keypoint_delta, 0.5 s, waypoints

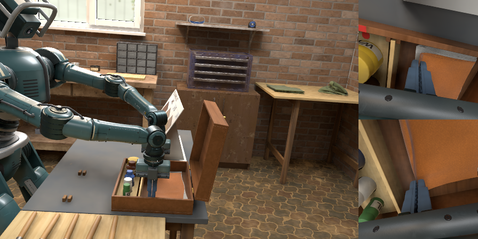R -52 565 1008, 0 100 0, 100 0 3, 2. L -56 565 1217, 0 100 0, 100 0 2, 2. Base. Camera 1404, 2 28 96, 100 -7 0

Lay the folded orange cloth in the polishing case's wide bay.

R500500500479501501519501502 L500500500520500501480500500 B500500500
